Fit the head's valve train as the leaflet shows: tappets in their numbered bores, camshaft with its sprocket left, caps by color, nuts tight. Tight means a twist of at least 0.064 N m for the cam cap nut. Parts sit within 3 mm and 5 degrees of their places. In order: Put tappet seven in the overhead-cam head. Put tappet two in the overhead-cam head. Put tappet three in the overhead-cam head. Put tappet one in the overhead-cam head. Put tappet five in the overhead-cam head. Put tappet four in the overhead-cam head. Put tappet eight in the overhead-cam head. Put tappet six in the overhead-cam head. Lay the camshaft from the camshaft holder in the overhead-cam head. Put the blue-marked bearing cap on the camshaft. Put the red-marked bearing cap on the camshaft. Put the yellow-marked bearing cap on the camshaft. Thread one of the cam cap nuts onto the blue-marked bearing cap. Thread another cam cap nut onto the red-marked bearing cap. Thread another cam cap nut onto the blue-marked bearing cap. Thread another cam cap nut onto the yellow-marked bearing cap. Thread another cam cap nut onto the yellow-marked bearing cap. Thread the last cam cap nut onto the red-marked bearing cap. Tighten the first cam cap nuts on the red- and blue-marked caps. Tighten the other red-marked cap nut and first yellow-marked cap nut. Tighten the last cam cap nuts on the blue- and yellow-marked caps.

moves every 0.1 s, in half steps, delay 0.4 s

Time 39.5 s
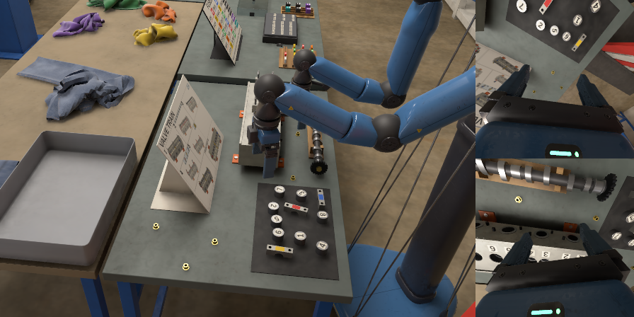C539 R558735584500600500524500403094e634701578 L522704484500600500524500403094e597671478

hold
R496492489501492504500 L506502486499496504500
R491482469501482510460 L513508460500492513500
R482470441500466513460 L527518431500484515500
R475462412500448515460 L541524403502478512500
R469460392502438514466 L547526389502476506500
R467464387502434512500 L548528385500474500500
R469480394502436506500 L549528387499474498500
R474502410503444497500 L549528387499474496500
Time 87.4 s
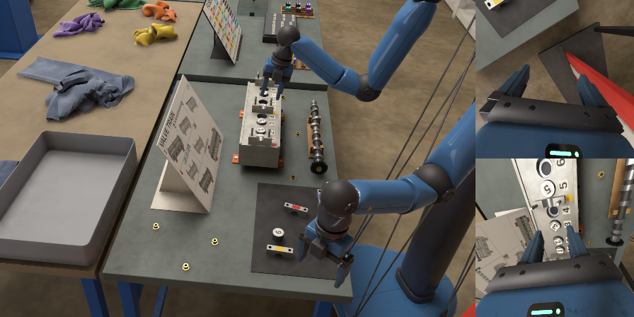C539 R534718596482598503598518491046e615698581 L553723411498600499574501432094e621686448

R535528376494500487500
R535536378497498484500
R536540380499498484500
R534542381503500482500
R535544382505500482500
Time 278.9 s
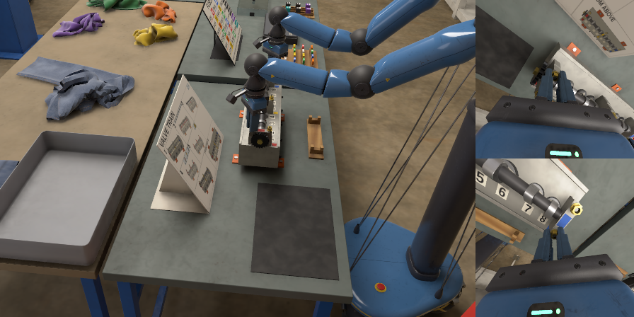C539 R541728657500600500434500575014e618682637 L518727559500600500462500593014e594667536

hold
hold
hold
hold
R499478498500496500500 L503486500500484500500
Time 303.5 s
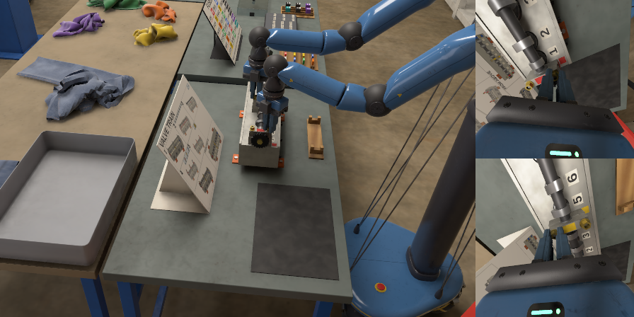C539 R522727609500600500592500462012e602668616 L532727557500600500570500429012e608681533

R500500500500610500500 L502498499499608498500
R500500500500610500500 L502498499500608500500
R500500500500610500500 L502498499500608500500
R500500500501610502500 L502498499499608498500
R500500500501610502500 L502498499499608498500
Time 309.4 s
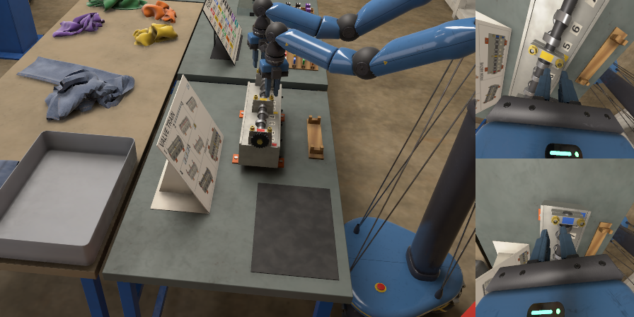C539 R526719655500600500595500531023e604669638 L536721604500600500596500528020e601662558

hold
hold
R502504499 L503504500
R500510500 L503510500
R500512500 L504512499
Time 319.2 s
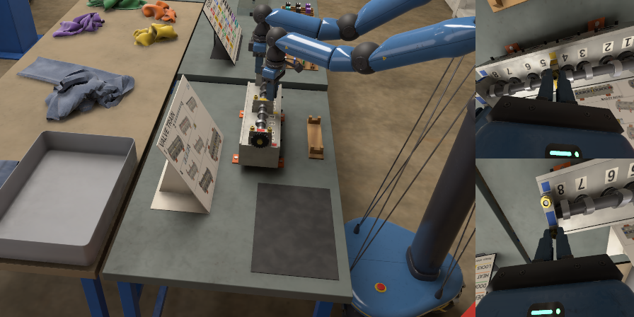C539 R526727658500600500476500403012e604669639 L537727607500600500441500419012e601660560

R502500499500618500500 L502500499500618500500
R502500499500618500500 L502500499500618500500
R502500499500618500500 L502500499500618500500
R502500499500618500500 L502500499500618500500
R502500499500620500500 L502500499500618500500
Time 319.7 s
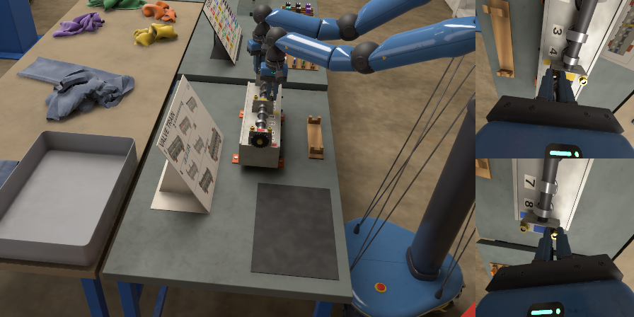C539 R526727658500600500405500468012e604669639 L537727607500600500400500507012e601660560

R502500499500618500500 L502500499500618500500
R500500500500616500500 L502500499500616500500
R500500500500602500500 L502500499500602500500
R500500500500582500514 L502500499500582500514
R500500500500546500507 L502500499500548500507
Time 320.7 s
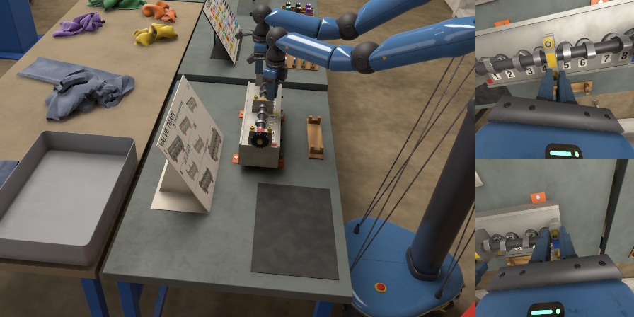C539 R527727658500600500506500600026e604669640 L537727607500600500544500590016e601660561

hold
R502500499500450500500 L500498500500450500500
R502500499500400500500 L500498500500400500500
R502500499500382500500 L500498500500384500500
R500498500500382500500 L500500500500382500500
R500498500498382501500 L500500500500382500500
R500500500498382501500 L500498500500382500500
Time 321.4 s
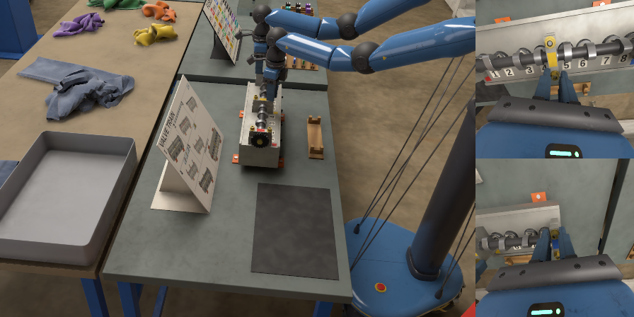C539 R527727658500600500492500600019e604669640 L537727607500600500530500595019e601660561

R501500502500382500500 L500498500500382500500
R500500500500382500500 L502500499500382500500
R502498499500382500500 L502500499500382500500
R502498499500382500500 L500500500500382500500
R500500500500382500500 L500500500500382500500
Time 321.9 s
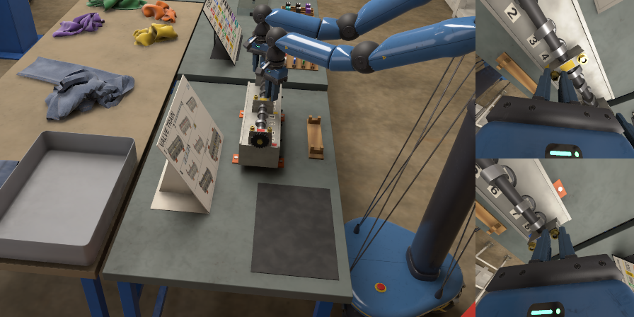C539 R526727658500600500407500536019e604669640 L537727607500600500427500569019e601660561

R500500500500382500500 L502498499500382500500
R500500500500382500500 L502498499500382500500
R502500499500382500500 L500500500500382500500
R502498499500382500500 L501500502500382500500
R500498500500382500500 L501498502500382500500
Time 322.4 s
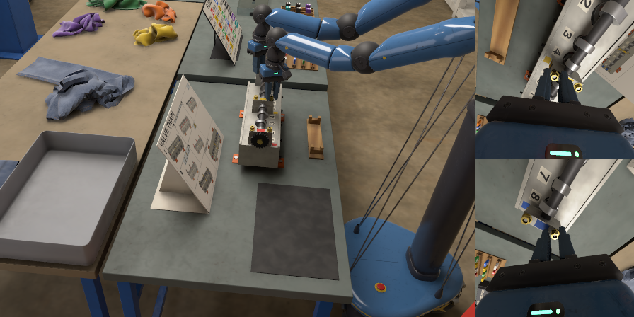C539 R527727658500600500427500432019e604669640 L537727607500600500406500465019e601660560

R500498500500382500500 L500500500500382500500
R500500500500382500500 L502500499500382500500
R500500500500382500500 L502498499500382500500
R500498500500382500500 L500498500500382500500
R502498499500382500500 L500500500500382500500
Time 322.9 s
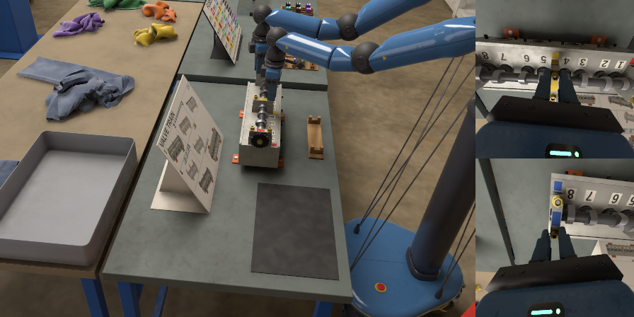C539 R527727658500600500530500404019e604669640 L537727607500600500491500400019e601660561

R502500499500384500500 L500500500501384502500
R500500500500398500500 L500500500501398502500
R500498500500420500488 L502498499500418500488
R500498500498454501500 L502498499500454500500
R500500500498484501500 L500500500500484500500
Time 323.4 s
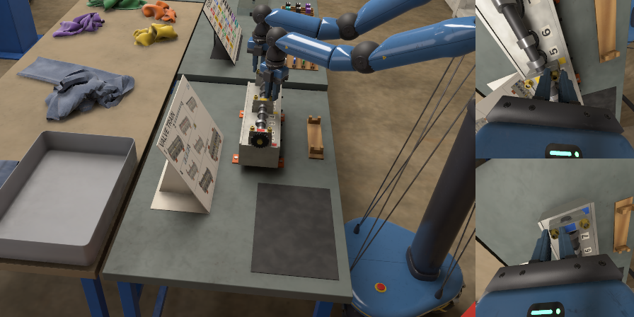C539 R526727658500600500597500474019e604669640 L537727607500600500580500440019e601660561

hold
hold
hold
hold
hold
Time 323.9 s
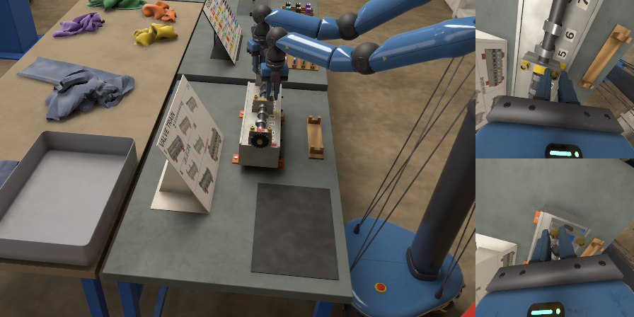C539 R526727658500600499590500544019e604669640 L537727607500600500600500507013e601660560

R500498500501550502500 L500500500500550500500
R500500500501600502500 L500500500500600500500
R500500500500616500500 L500500500500618500500
R500500500500618500500 L500500500500618500500
R500500500500618500500 L502500499500618500500
R502500499499618498500 L502500499500618500500
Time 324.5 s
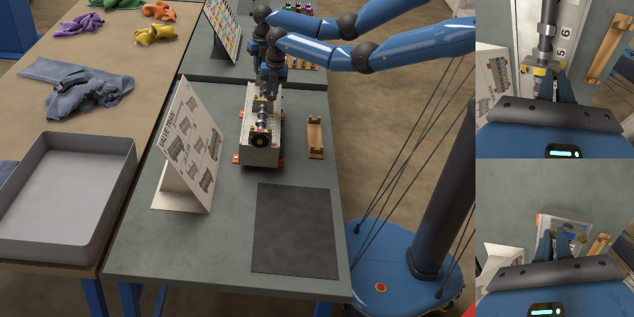C539 R526727658500600500598500520012e604669640 L537727607500600500598500482012e601660561

R502500499500618500500 L502500499499618498500
R502500499500618500500 L502500499499618498500
R500500500500618500500 L502500499500618500500
R502500499500618500500 L502500499500618500500
R502500499500618500500 L502500499500618500500
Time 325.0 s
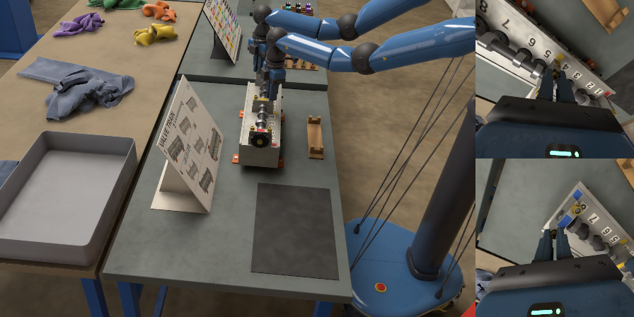C539 R526727658500600500561500420012e604669640 L537727607500600500526500403012e601661560

R502500499499618498500 L502500499500618500500
R502500499500618500500 L502500499500618500500
R502500499500618500500 L502500499500618500500
R502500499500618500500 L502500499500618500500
R502500499500618500500 L502500499500618500500
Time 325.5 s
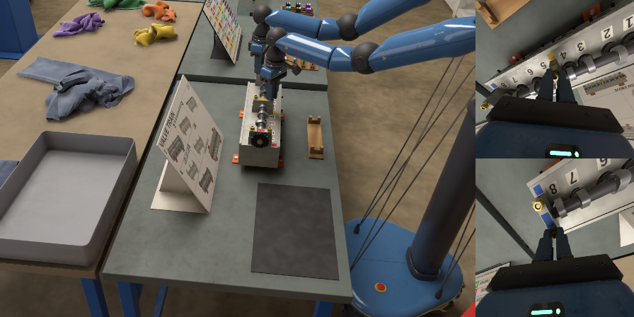C539 R526727658500600500455500411012e604669639 L537727607500600500424500435012e601660560

R502500499500618500500 L502500499498618501500
R502500499500618500500 L502500499498618501500
R502500499500618500500 L500500497500618500500
R502500499500618500500 L500500497500618500500
R502500499500618500500 L500500497500618500500
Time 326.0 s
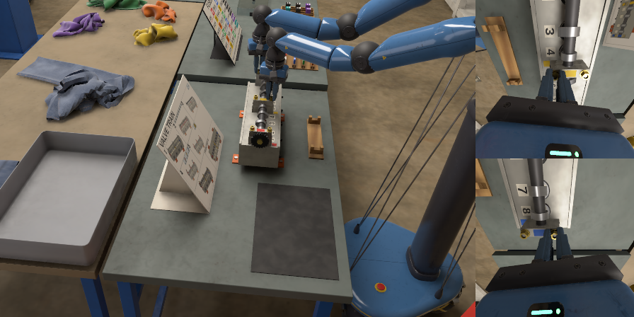C539 R526727658500600500400500491012e604669639 L537727607500600500404500529012e601660560

R500500500500616500500 L500500500500616500500
R500500500500602500500 L500500500500602500500
R500500500500582500514 L500500500500582500515
R502500499500548500507 L500500500500548500507
hold
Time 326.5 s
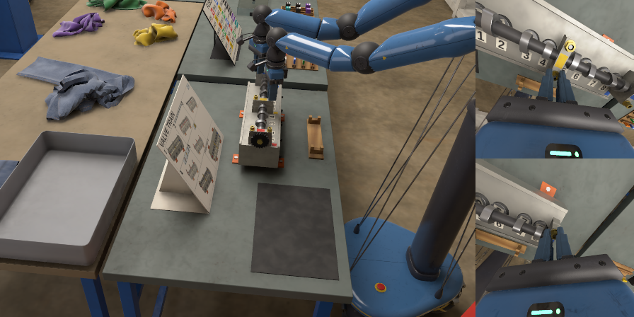C539 R527727658500600500458500591012e604669640 L537727607500600500495500600012e601660560

hold
R500498500
hold
hold
hold
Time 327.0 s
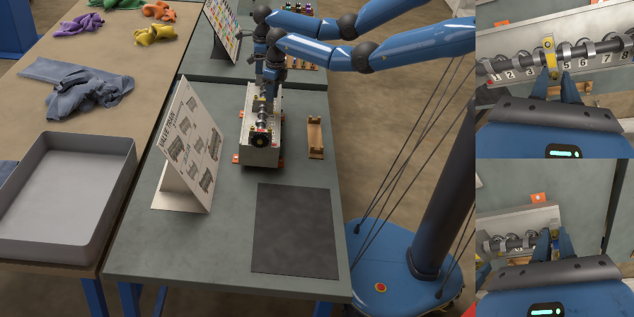C539 R527728658500600500507500600019e604669640 L537727607500600500544500590027e601660561

R500500500500452500500 L500498500500452500500
R500500500500402500500 L500498500500402500500
R500498500500384500500 L502500499500384500500
R500498500500382500500 L502500499500382500500
R502498499500382500500 L502500499500382500500
R502498499500382500500 L500498500500382500500
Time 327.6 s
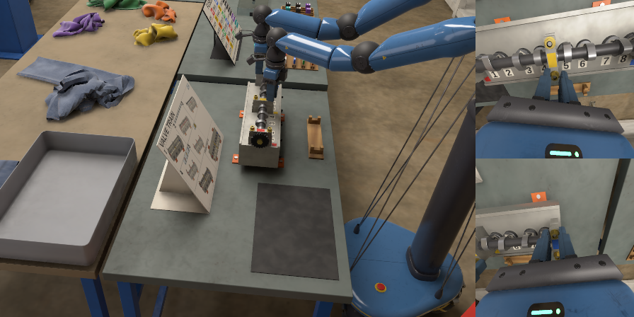C539 R527727658500600500501500600019e604669640 L537727607500600500539500592019e601660561

R500500500500382500500 L500500500500382500500
R500500500500384500500 L500500500500384500500
R500500500500384500500 L502500499500384500500
R502500499500382500500 L502498499500382500500
R502498499500382500500 L500498500500382500500
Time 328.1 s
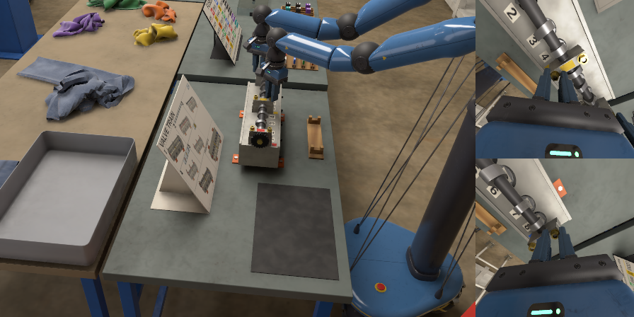C539 R527727658500600500407500537019e604669640 L537727607500600500428500569019e601660561

R500498500500384500500 L500500500500384500500
R500500500499384498500 L500500500500384500500
R500500500499382498500 L500500500500382500500
R500498500500382500500 L500498500500382500500
R500498500500382500500 L502498499500382500500
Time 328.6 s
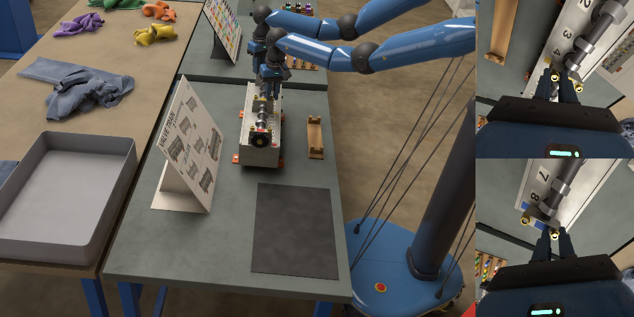C539 R527727658500600501426500433019e604669639 L537727607500600500406500466019e601660560

R502500499500382500500 L502498499500382500500
R502500499500388500500 L502500499500388500500
R502498499500414500500 L500500500500414500500
R500498500500442500488 L500500500501442502488
R500500500500470500500 L500498500501470502500
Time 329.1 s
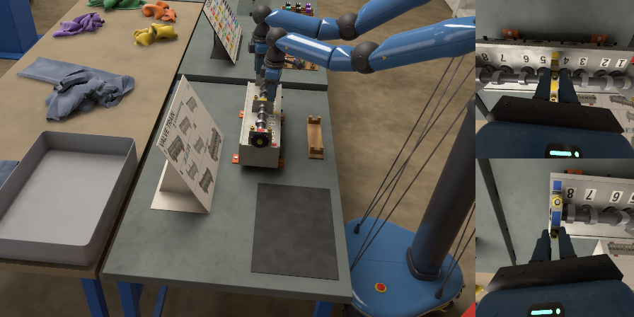C539 R526727658500600500527500404019e604669640 L537727607500600500489500401019e601660561

hold
hold
hold
hold
hold
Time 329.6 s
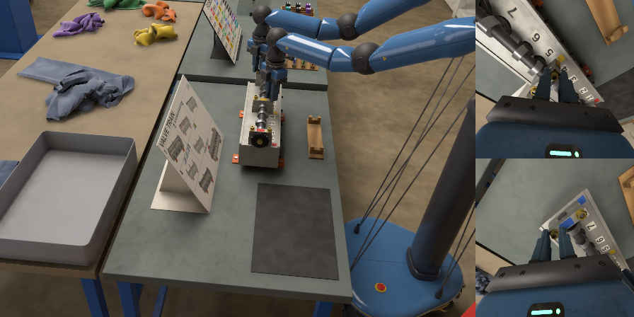C539 R526727658500600500583500444019e604669639 L537727607500600500556500417019e601661560

hold
R501498502500544500500 L502500499500538500500
R501498502500586500500 L502500499500578500500
R502498499500602500500 L502500499499590498500
R502500499500604500500 L502500499499592498500
R502500499500604500500 L502500499500592500500
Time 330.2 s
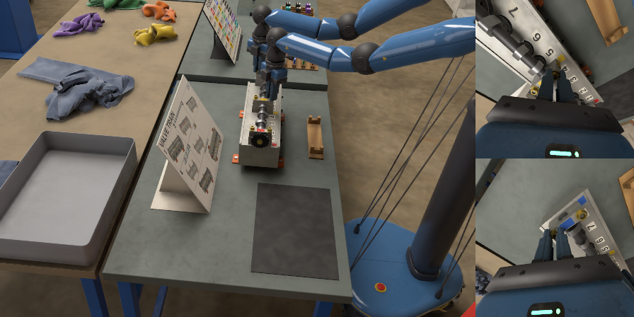C539 R526727658500600500581500441012e604669639 L537727607499600500553500415012e601661560

R502500499500604500500 L502500499500592500500
R502500499500602500500 L502500499500592500500
R502500499500602500500 L502500499500592500500
R502500499500604500500 L502500499500592500500
R502500499500604500500 L502500499500592500500
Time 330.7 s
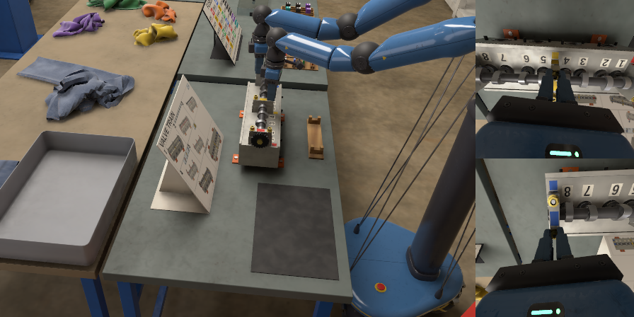C539 R526727658500600500497500400012e604669640 L537727607500600500470500405012e601660560

R502500499500604500500 L502500499500592500500
R502500499500604500500 L502500499500592500500
R502500499500604500500 L502500499500592500500
R502500499500604500500 L502500499500592500500
R502500499500604500500 L502500499498592501500
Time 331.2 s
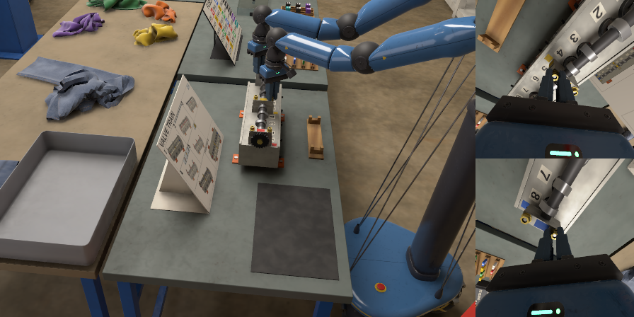C539 R526728659500600500415500447012e604669640 L537727607500600500407500462012e601660560

R502500499500604500500 L502500499498592501500
R502500499500604500500 L500500497500592500500
R502500499500600500500 L500500497500588500500
R502500499500578500500 L500500497500570500500
R500500500500552500500 L502500499500546500500
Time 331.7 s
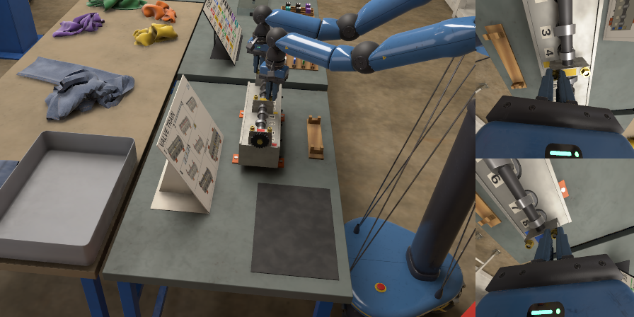C539 R527728659500600500409500542012e604669640 L537727607500600500412500547012e601660561

R500500500500526500500 L502500499500524500500
hold
R500498500500502500500
hold
R500498500500500500514 L502500499499500498514
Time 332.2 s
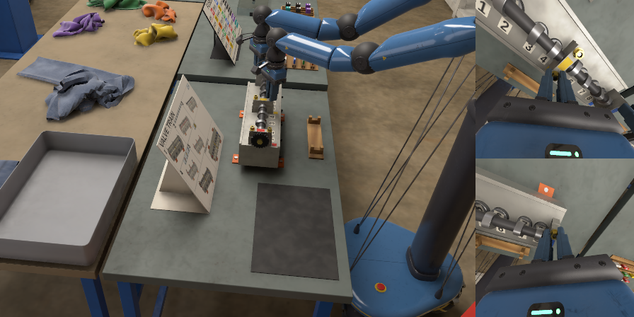C539 R527728658500600500458500591014e604669640 L537727607500600500456500590014e601660560

R500498500500500500506 L502500499499500498506
hold
hold
hold
hold
hold
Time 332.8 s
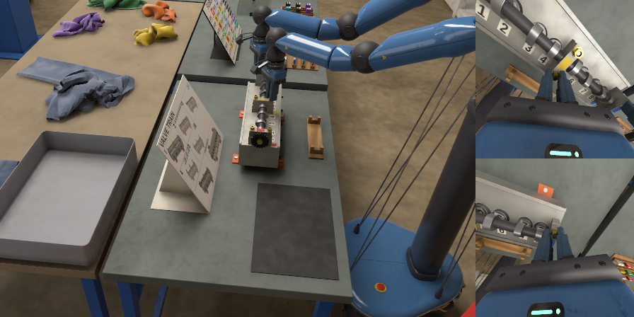C539 R527728658500600500459500591018e604669640 L537727607500600500457500590019e601660561

hold
R502478499 L502476499
R504458499500498500530 L502454496501498502530
R513454501501494502500 L507452485501494502500
R524462499501488502500 L514464468501486502500
R543472501502478503500 L524480441501476504500
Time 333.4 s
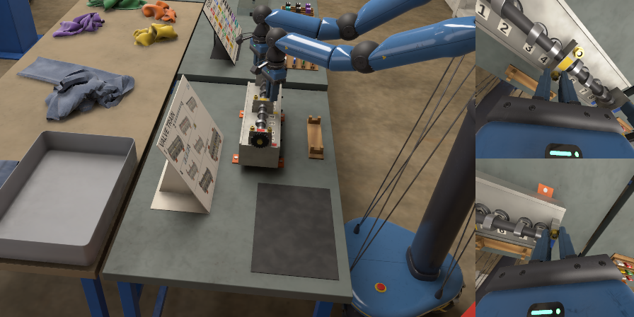C539 R526728659500600500459500591020e604669640 L537727607500600500457501590020e601660561

R558480502502468506500 L533494416502466506500
R571490502504460505500 L541506400504460505500
R578498505504458505500 L544512394505456506500
R581508505505456506500 L544516391505454506500
R578516505506456505500 L544518391506454505500
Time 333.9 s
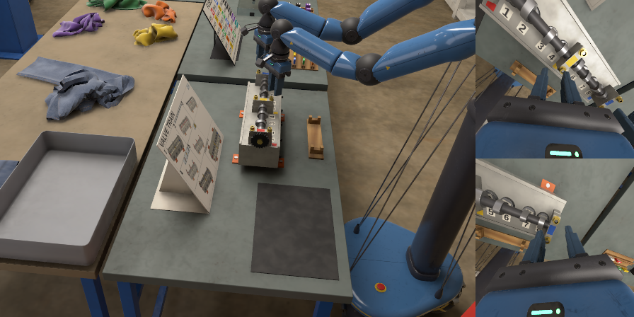C539 R532717659498600501450498587048e609674639 L539717600498600501448498585035e606670555

R580524504508456504500 L544516394506456505500
R581528505508456504500 L540516399505458504500
R568524505505462504500 L531512420504466502500
R550518503504474502500 L521508445502478503500
R526510501503486500500 L512506472501488502500
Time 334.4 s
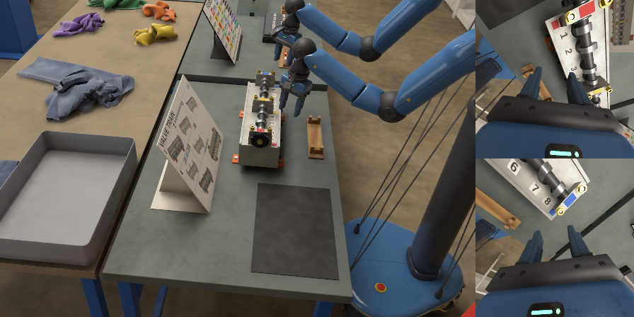C539 R552718660491600503421491560050e628689636 L551720572490599504419490557050e623690536

hold
R498502501
hold
hold
L502498499
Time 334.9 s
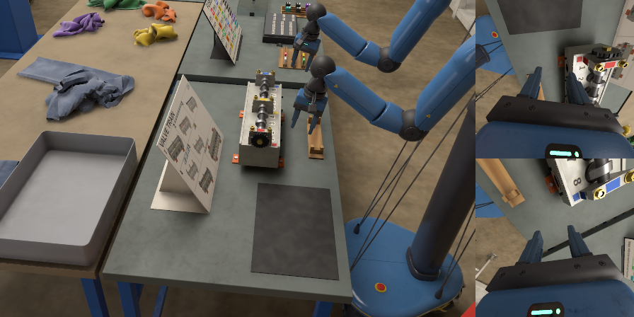C539 R568723661486599505407485534050e645697633 L558723553486599505407485534050e635696526

hold
L500498497
hold
hold
hold
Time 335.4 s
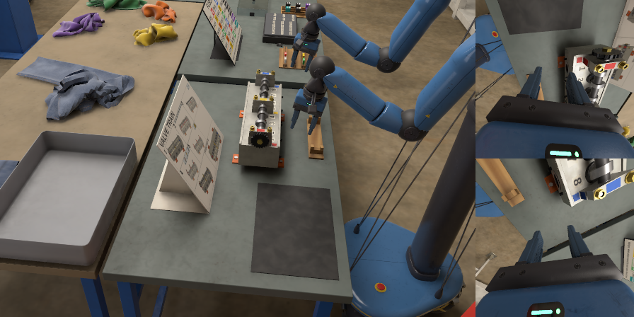C539 R568723661487599505407486534050e645697633 L558723553486599505407486533050e635696526

hold
hold
hold
hold
hold
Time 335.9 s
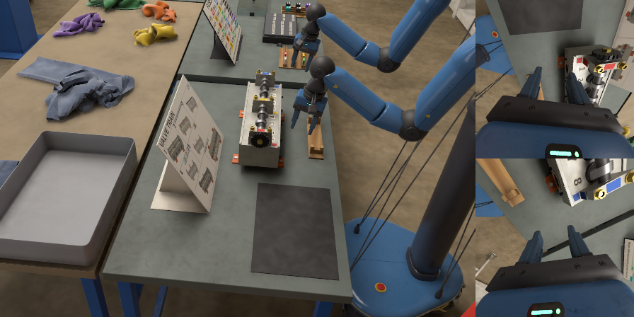C539 R568723661487599505407486534050e645696633 L558723553486599505407485533050e635696526

hold
hold
hold
hold
hold
